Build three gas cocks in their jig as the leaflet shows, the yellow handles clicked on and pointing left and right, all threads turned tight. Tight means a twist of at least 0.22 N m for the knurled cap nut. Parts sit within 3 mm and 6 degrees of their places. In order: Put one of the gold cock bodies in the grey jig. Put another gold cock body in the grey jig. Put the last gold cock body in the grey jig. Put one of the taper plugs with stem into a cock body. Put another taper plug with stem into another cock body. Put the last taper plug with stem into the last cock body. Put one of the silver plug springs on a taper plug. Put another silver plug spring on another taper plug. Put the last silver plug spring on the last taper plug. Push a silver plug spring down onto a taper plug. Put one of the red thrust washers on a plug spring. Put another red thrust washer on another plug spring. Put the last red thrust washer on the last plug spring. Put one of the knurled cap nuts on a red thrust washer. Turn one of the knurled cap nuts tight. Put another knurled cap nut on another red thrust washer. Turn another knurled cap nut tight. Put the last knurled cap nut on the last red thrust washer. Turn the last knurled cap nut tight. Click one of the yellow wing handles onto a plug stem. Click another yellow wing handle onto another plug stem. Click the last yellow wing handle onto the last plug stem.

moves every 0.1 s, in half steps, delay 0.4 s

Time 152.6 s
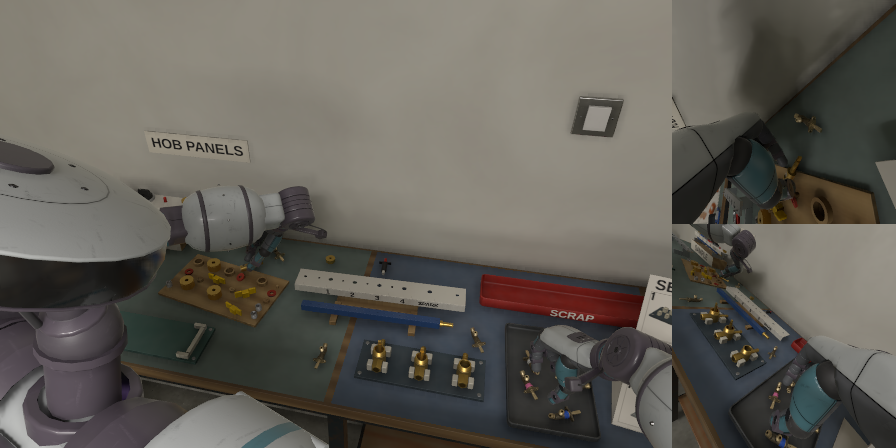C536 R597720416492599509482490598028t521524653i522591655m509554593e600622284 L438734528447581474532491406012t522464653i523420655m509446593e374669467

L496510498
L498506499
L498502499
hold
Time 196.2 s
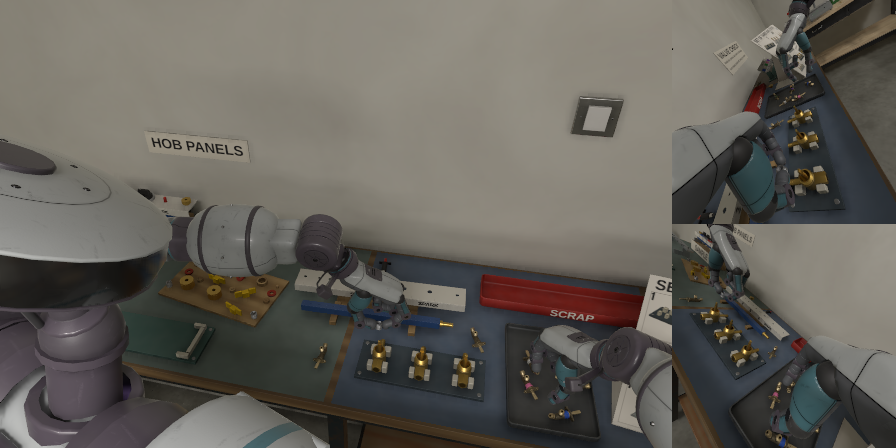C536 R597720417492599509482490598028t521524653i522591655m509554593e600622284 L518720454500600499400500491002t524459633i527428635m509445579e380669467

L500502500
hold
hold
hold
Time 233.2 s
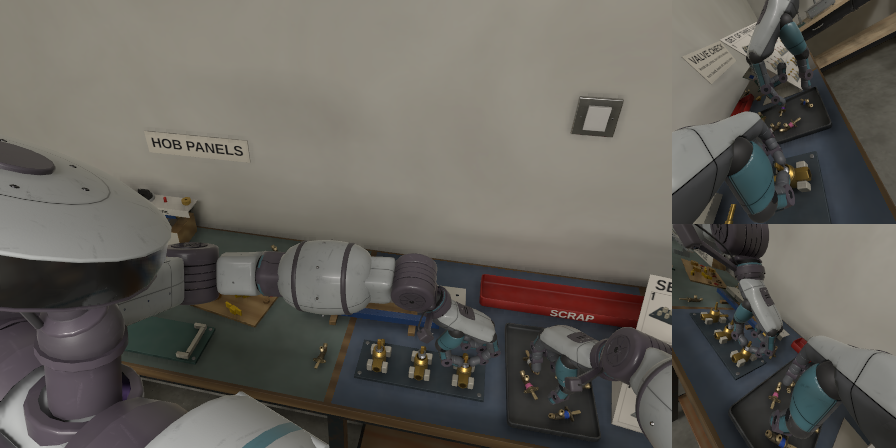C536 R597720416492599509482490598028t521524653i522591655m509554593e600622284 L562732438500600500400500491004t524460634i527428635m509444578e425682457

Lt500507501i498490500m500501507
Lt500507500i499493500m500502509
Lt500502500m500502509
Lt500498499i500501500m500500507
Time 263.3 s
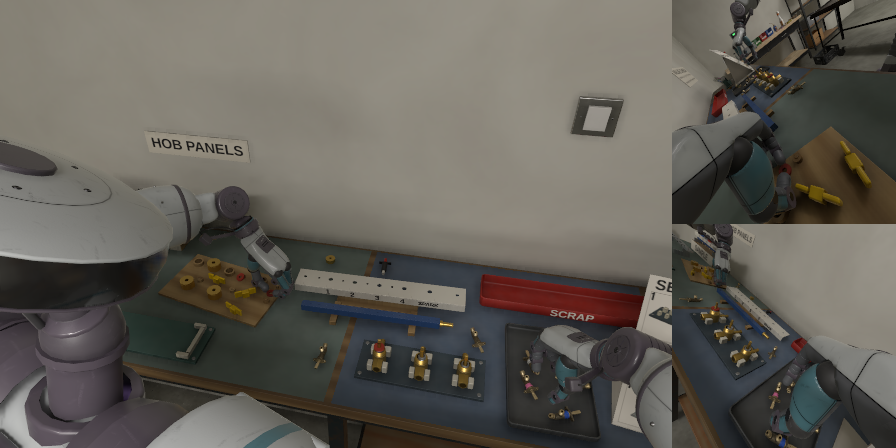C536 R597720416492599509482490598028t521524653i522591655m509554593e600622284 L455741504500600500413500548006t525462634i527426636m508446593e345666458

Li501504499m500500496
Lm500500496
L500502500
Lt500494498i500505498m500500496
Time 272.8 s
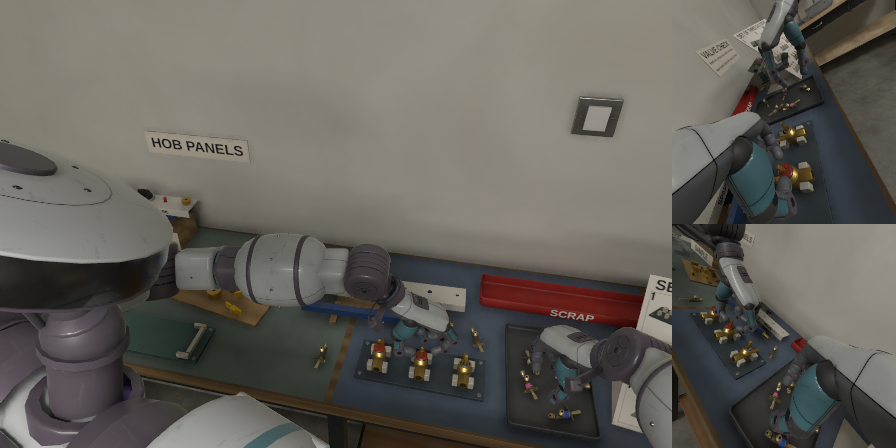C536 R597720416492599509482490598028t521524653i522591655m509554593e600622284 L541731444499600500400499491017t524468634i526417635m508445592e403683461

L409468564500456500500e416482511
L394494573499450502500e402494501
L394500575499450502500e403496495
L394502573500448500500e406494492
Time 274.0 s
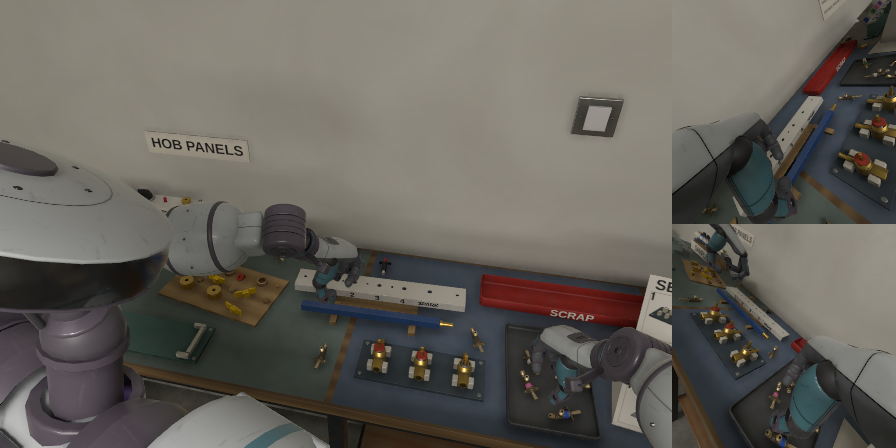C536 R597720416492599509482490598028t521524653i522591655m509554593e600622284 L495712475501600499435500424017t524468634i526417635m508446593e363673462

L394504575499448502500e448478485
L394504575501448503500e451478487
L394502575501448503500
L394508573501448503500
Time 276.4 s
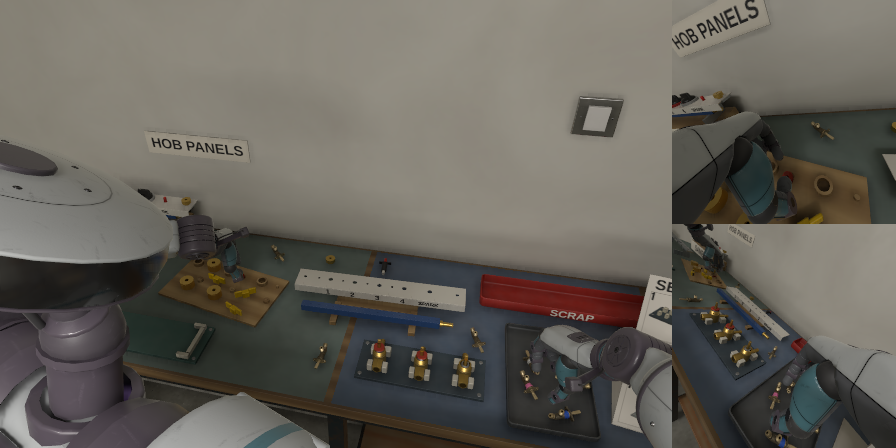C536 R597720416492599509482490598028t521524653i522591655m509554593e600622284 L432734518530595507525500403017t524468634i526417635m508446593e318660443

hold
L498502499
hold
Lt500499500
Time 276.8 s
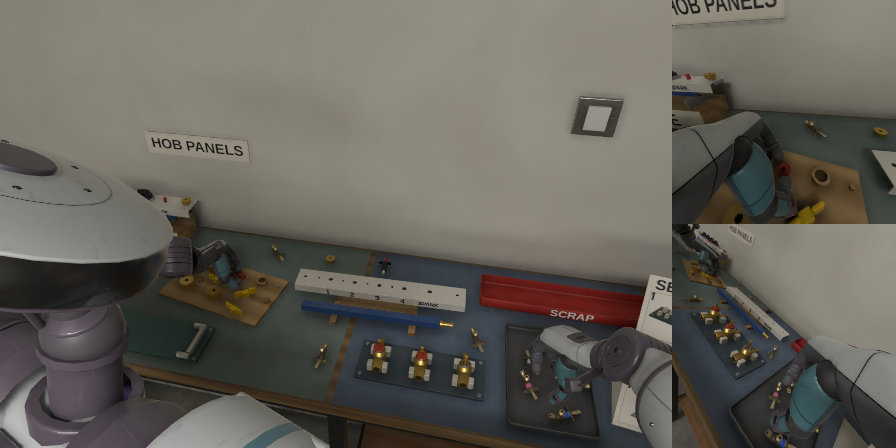C536 R597720416492599509482490598028t521524653i522591655m509554593e600622284 L432740517547588508518499402017t524468634i526417635m508446593e312658439

Lt500497500i500503500
Lt500495500i500505500
Li500505500
Li500505500
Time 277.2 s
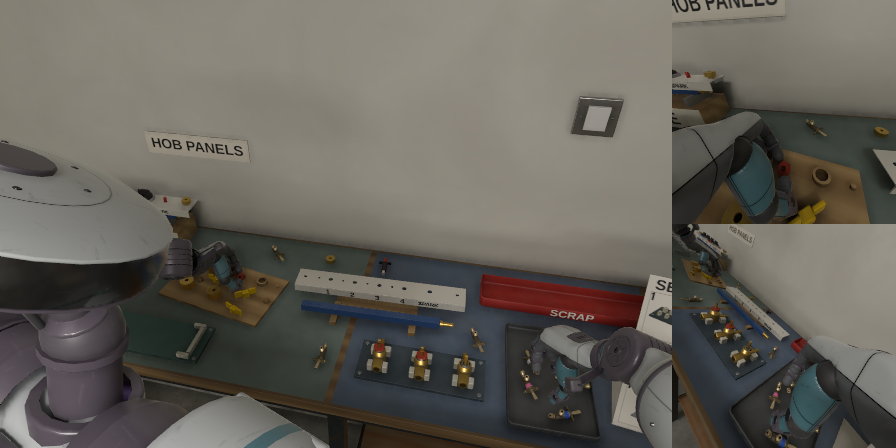C536 R597720416492599509482490598028t521524653i522591655m509554593e600622284 L432741517548588508518499402017t524468634i526417635m508446593e313658439

Li501505500
Lt499498500i501505500
Lt499498500i501505500
Lt499500500i500501500
Lt499498498i500503498m500500499
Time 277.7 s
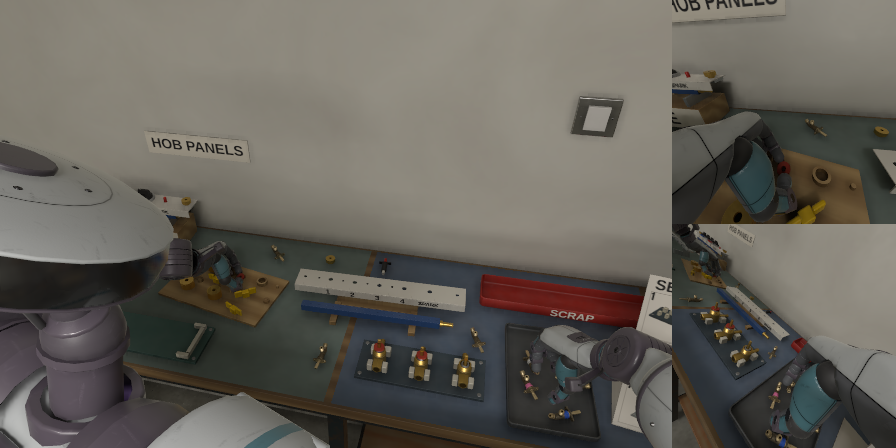C536 R597720416492599509482490598028t521524653i522591655m509554593e600622284 L432741517547588508518499402010t525463634i526422636m508446593e313658439

Lt500495497i501505497m500500496
Lt500492496i501507496
Lt501493497i501505498m500500496
Lt500494498i500504500m500500496
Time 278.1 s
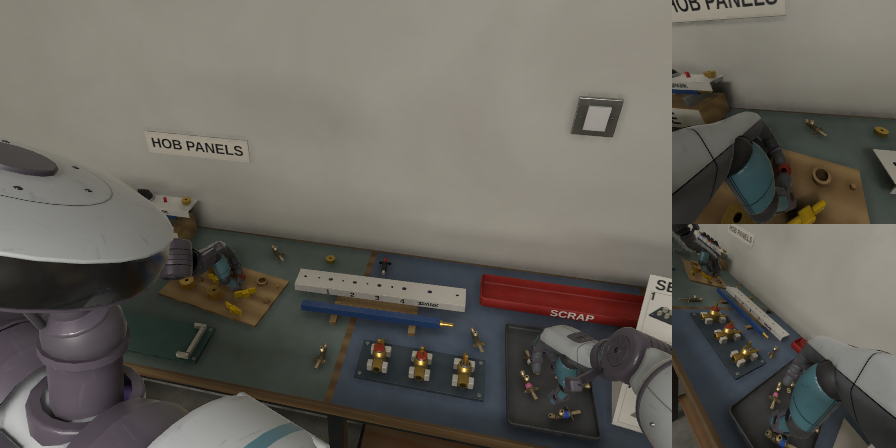C536 R597720416492599509482490598028t521524653i522591655m509554593e600622284 L432741517547588508518499402007t525463634i527426636m508446593e313658439

Lt500495498i500502501m500500496
Lm500500496
Lm500500496
Lm500500496
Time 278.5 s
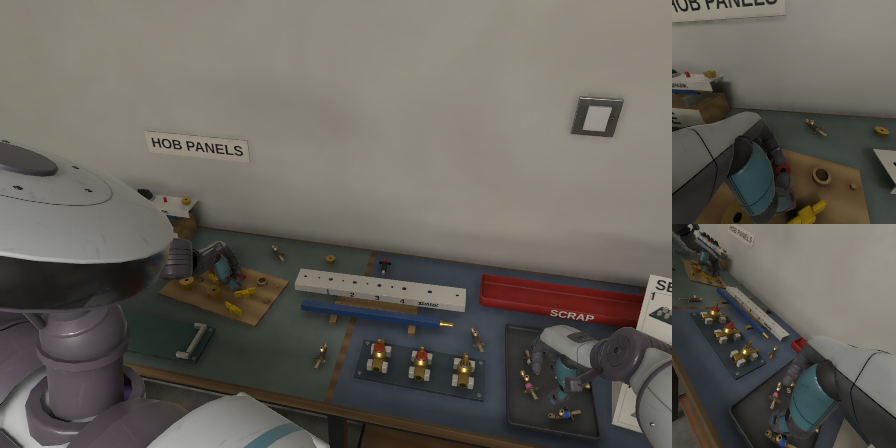C536 R597720416492599509482490598028t521524653i522591655m509554593e600622284 L432741517547588508518499402006t525463634i527428634m509446589e313658439

L500498500
L500494500m500499497
L499490502
L499484502
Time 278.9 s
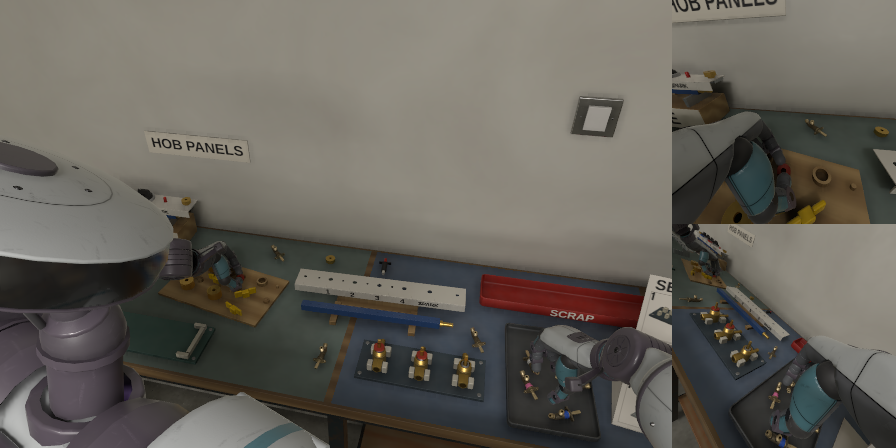C536 R597720416492599509482490598028t521524653i522591655m509554593e600622284 L432741517547588508518500402006t525463634i527427636m509445584e313658439

L500472500
L500452500
L503426499
L506398496500502500500
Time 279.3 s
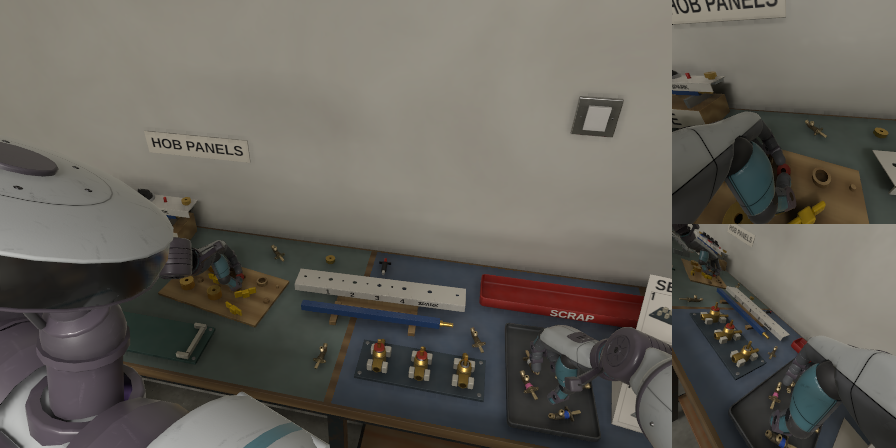C536 R597720416492599509482490598028t521524653i522591655m509554593e600622284 L432740517547588508518500402007t524463634i527427636m509445580e312657439

L526394485500510504500
L559416468499522508500i501503498
L591452451498532510500t501494497i501504498e536524528
L609480445500538511500m500500499e553544535
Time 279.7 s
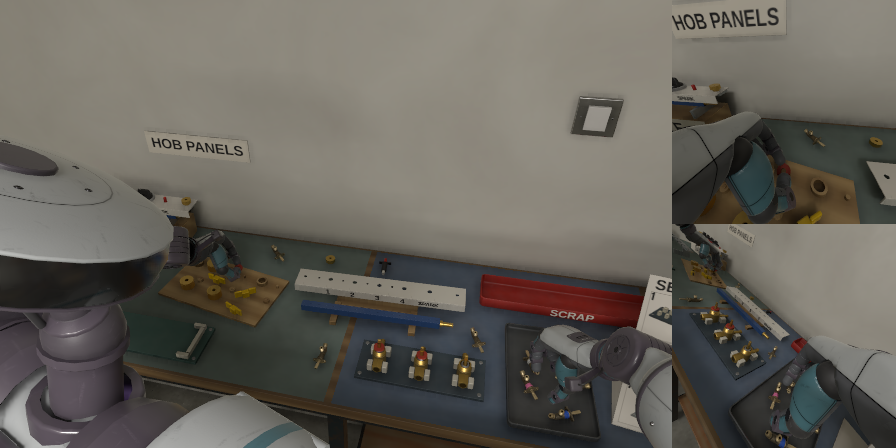C536 R597720417492599509482490598028t521524653i522591655m509554593e600622284 L432730518548588509518500402007t524463634i527427636m509444580e311652439

L614494443502542512500e565554537
L614500439501542513500t500495497i500502499e573556539
L614498439502540512500e579550539
L614496439502540512500m500500501
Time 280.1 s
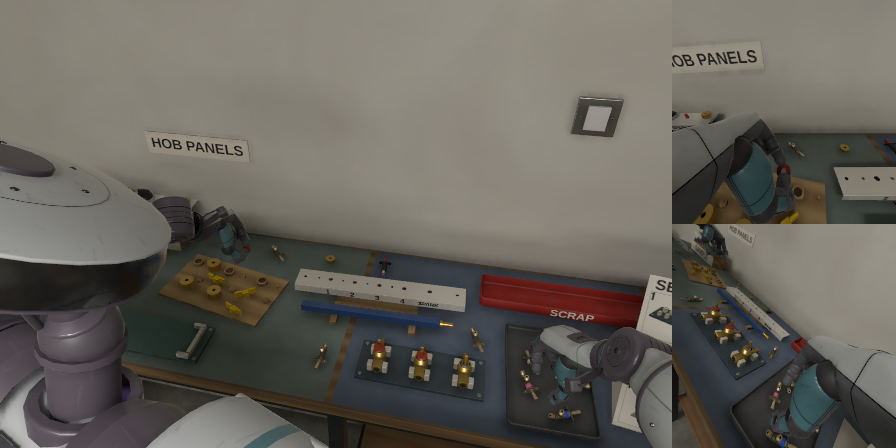C536 R597720416492599509482490598028t521524653i522591655m509554593e600622284 L442713511544590502505500400007t524463634i527428635m509444580e313650442

L615500437504542510500
L615500437504542510500
L612498438506540511500
L613498436507540509500e606526532
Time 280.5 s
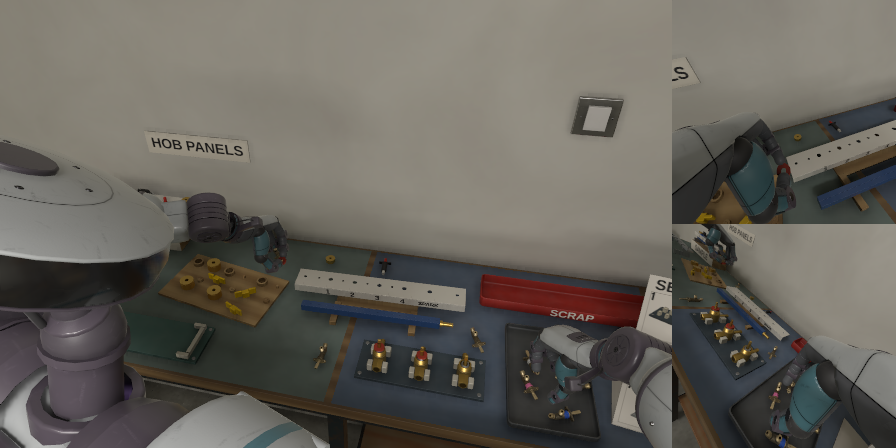C536 R597720417492599509482490598028t521524653i522591655m509554593e600622284 L466712498535593491476500403007t525463634i527427635m509444579e328661450

L613500434507540509500e608520531
L613498436507540509500t501495498i501504499e612516527
L613500436510540508500e615514521
L613498436510540506500e616508517
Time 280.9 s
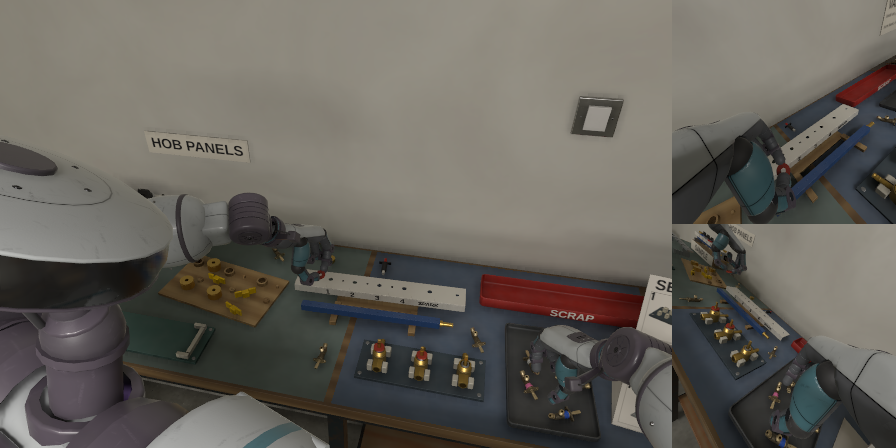C536 R597720417492599509482490598028t521524653i522591655m509554593e600622284 L489712485523596486448500415007t524462633i527427635m509444580e348670458

L612500433510542506500t501494498m500500499e618506514
L612498433510542506500t501493497i501505498e617502509
L611498435511540505500t501492497i501506498e618496503
L612498433511540505500t501491496e618492497
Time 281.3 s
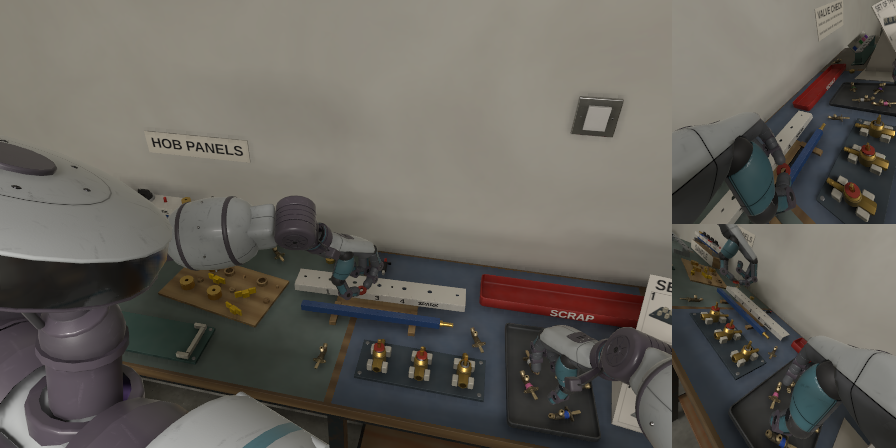C536 R597720417493599509482490598028t521524653i522591655m509554593e600622284 L513712472512598486425500433007t525463634i527427635m509444580e372674464

L612504433512540503500i501507497e616492491
L609510434513540501500t501490495e615494484
L592524445511534500500e593500480
L561538462506522500500e560510481
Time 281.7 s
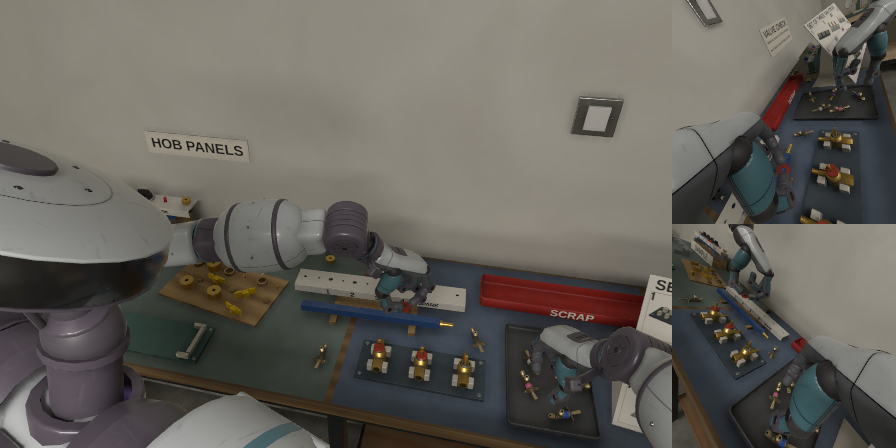C536 R597720417492599509482490598028t521524653i522591655m509554593e600622284 L536713459503600491409499458006t525462634i528427635m509444579e397674466

L529542482503510499500e526516485
L509536495
L501516503t501491496i500505499
L497510501t501494497i500502500
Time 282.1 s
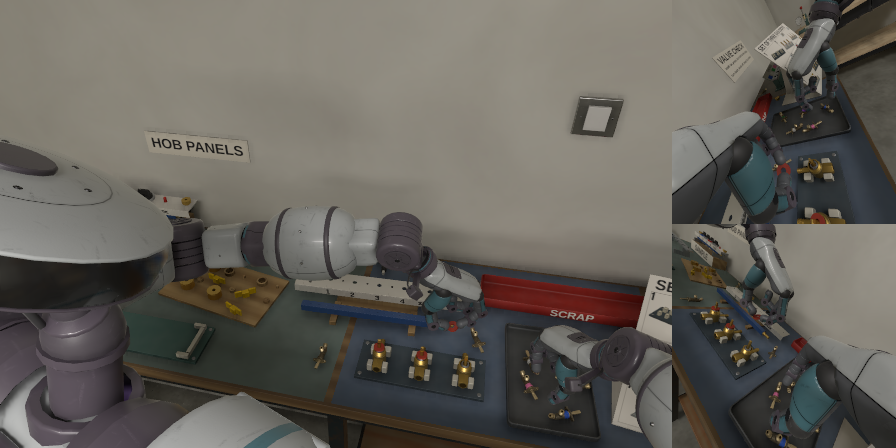C536 R597720416492599509482490598028t521524653i522591655m509554593e600622284 L558715446499600499401499485006t525462634i528428635m509444579e421673463

Lt501495497
hold
L500500500500502500500t500495497m500500501
L500502500i500503499
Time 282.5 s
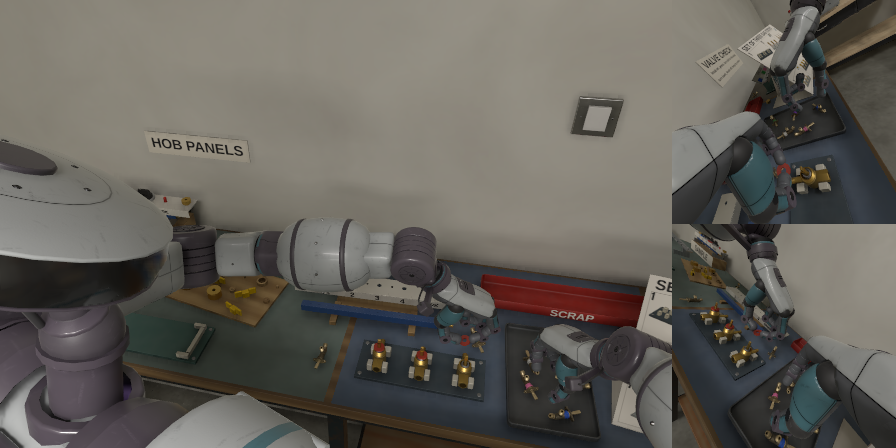C536 R597719417492599509482490598028t521524653i522591655m509554593e600622284 L562722444500600500401500490006t525462634i527428635m509444579e424675461

hold
hold
hold
L501502487
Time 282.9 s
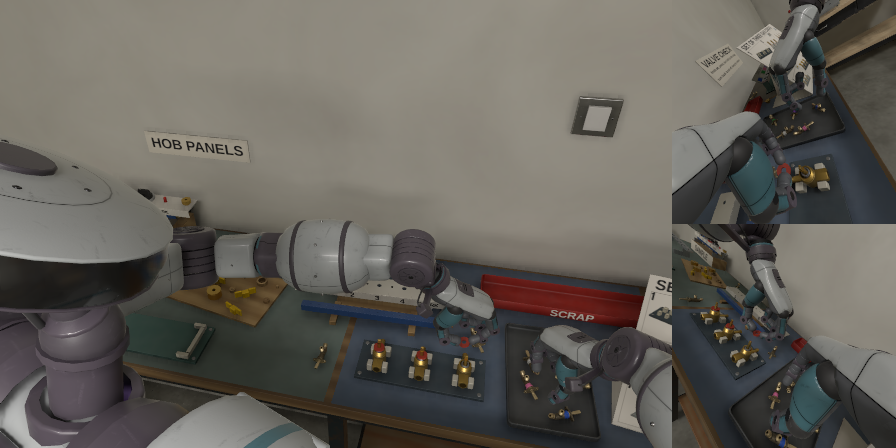C536 R597720416492599509482490598028t521524653i522591655m509554593e600622284 L562722444500600500400500490007t526462634i527427636m509444579e424675461

L502504475
L501506470
L501504477
L501504487
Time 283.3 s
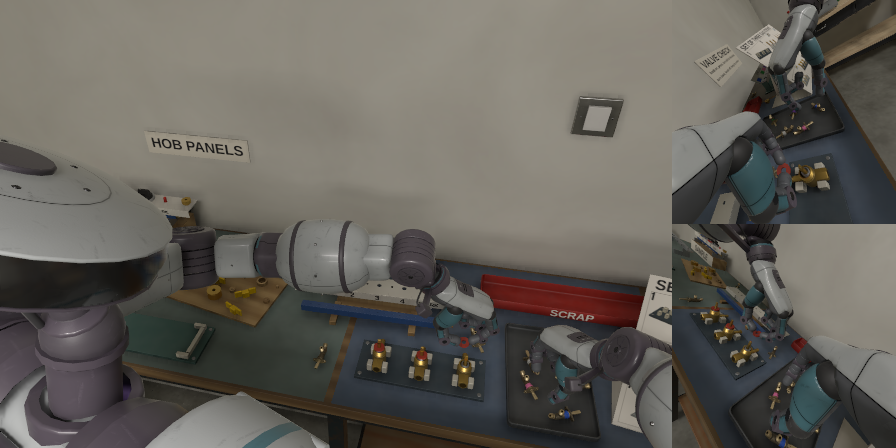C536 R597720416492599509482490598028t521524653i522591655m509554593e600622284 L562722444500600500400500491007t525462633i527427636m509444580e424675461

L500504494
hold
hold
hold
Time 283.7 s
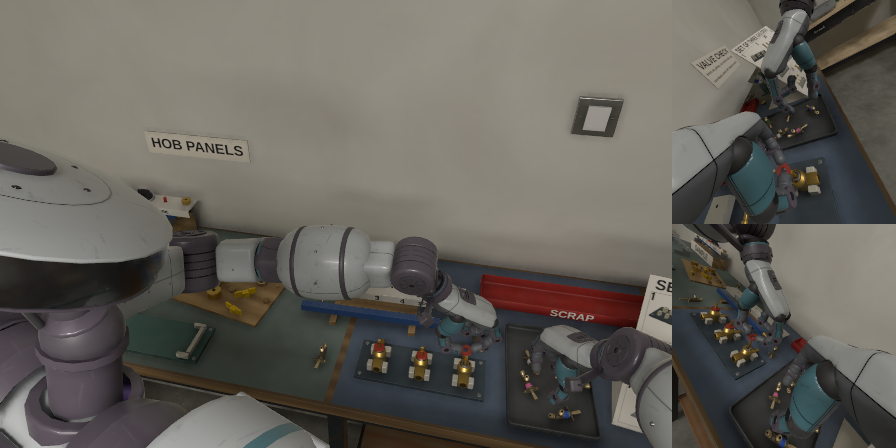C536 R597720416492599509482490598028t521524653i522591655m509554593e600622284 L562723439500600500400500491007t525462633i527427636m509444580e425677460

L499502502
hold
L499506502
L500510500
L500512500
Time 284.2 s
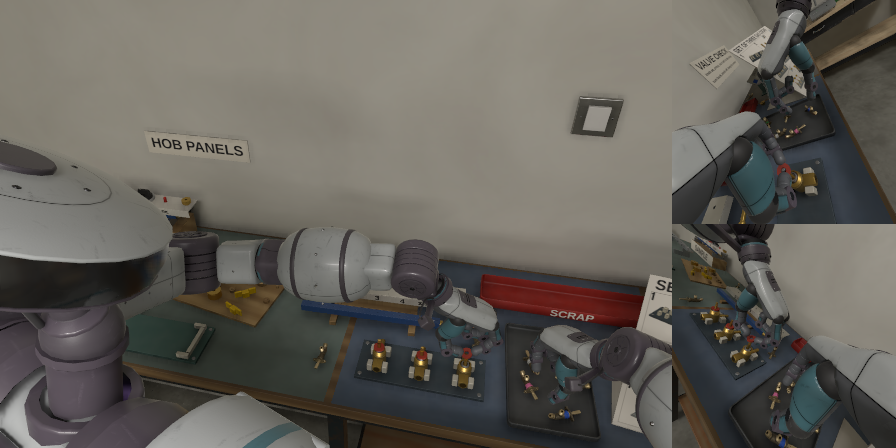C536 R597720416492599509482490598028t521524653i522591655m509554593e600622284 L562724438500600500400500491007t525462633i527427636m509444580e425677460

L500512500
L500512500
L500514500
L500512500
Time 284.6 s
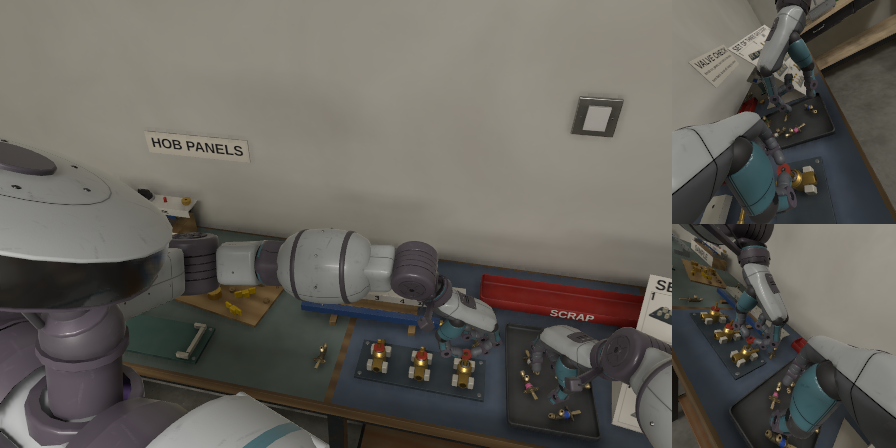C536 R597720416492599509482490598028t521524653i522591655m509554593e600622284 L562725438500600500400500491007t525462633i527427636m509444580e425678459

L500512500
L500510500
L500512500
L502512501
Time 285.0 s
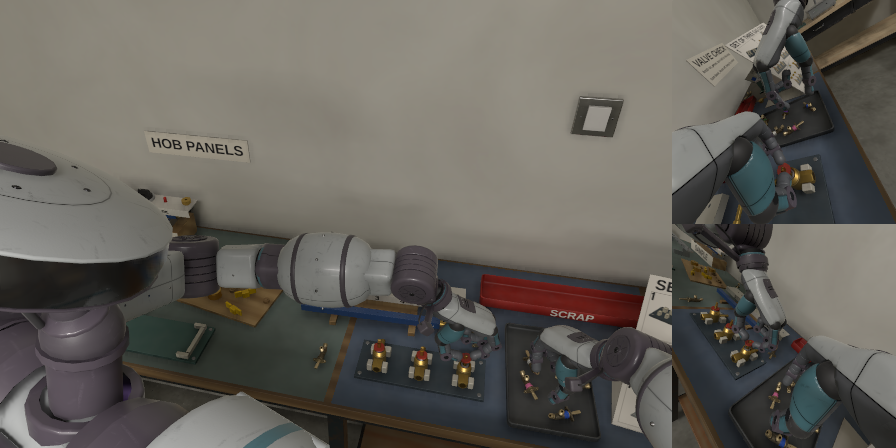C536 R597720416492599509482490598028t521524653i522591655m509554593e600622284 L562728438500600500400500491007t525462633i527427636m509444580e425679459

L500512500
L499508502
Lt500495498i501504498
L500500500t500494498i501506498
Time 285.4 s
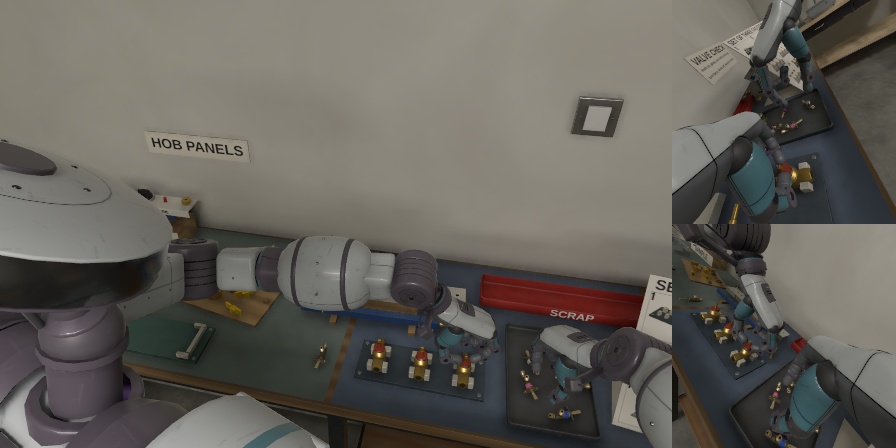C536 R597720416492599509482490598028t521524653i522591655m509554593e600622284 L562731438500600500400500491007t525462633i527427636m509444580e425680458

Li501506497m500500499
hold
hold
Lt501493497i501505498
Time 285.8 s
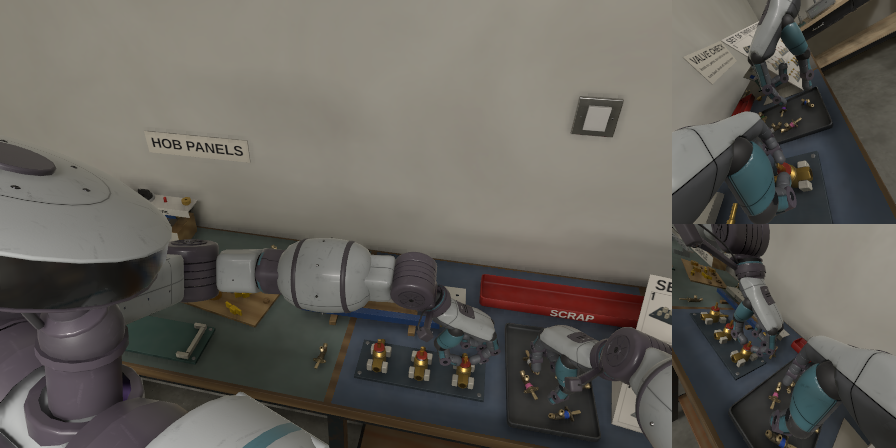C536 R597720416492599509482490598028t521524653i522591655m509554593e600622284 L562732438500600500400500491007t525462633i527427636m509444580e425681458

hold
Lt501494498i501503499
Lt500496498i500502499
Lt500499500i500501500
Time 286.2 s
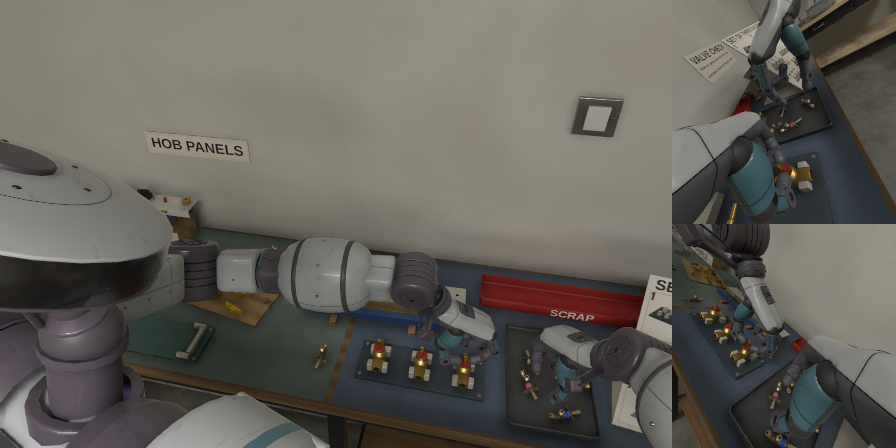C536 R597720416492599509482490598028t521524653i522591655m509554593e600622284 L562731438500600500400500491006t524463633i527428635m509444579e425681458

L500500500t500501500i499500500
hold
Lt500502500i500499500
hold
Lt500504500i500497500
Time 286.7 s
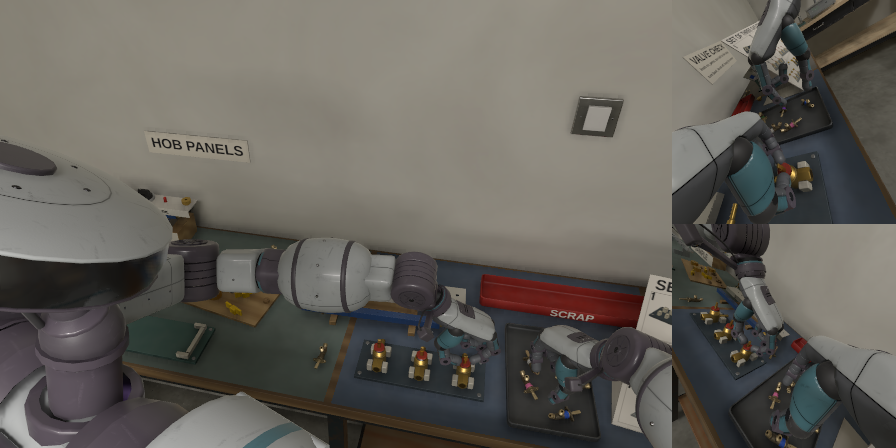C536 R597720416492599509482490598028t521524653i522591655m509554593e600622284 L562731438500600500400500491007t524463634i527427635m509444579e425681458

Lt500506500i499490500m500501504
Lt500504500i499489500m500500507
Lt500501500i499493500m500499508
Lm500500508
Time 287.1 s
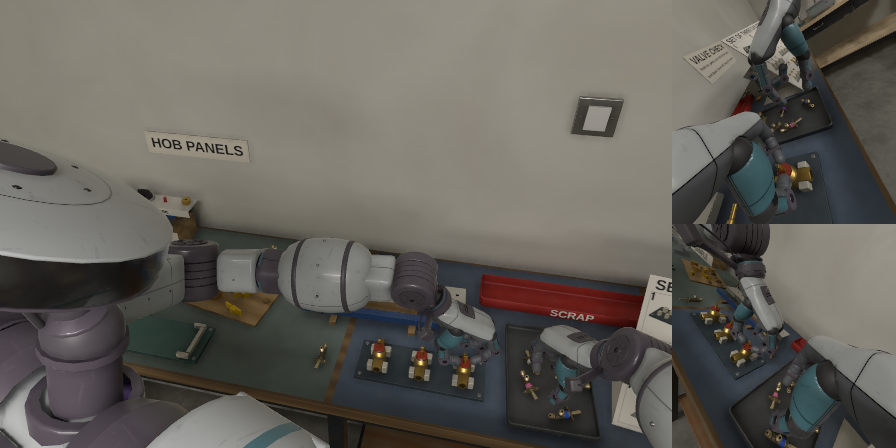C536 R597720416492599509482490598028t521524653i522591655m509554593e600622284 L562731438500600500400500491009t524464634i527426635m509444579e425681458

Lt500499500m500500506
L500496500m500501505
L500482500m500501503
L500462500
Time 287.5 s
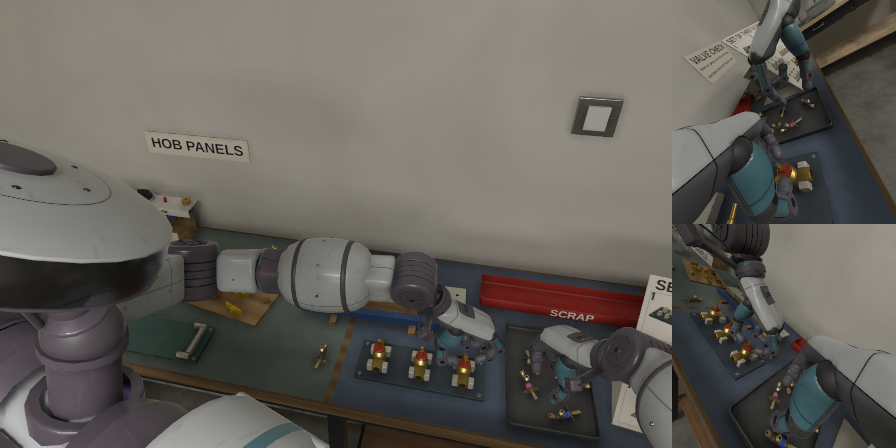C536 R597720416492599509482490598028t521524653i522591655m509554593e600622284 L562731438500600500400500491018t524468633i526416635m509444586e425681458

L500442500m500500501
L500430500
L500436500
L500450500
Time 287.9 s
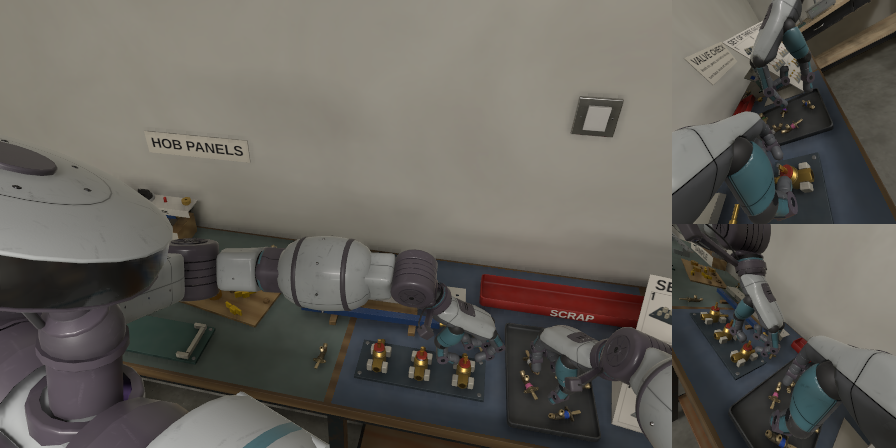C536 R597720416492599509482490598028t521524653i522591655m509554593e600622284 L562729438500600500400500491017t524468633i526416635m509446592e425680458

L500470500
L500484500
hold
hold
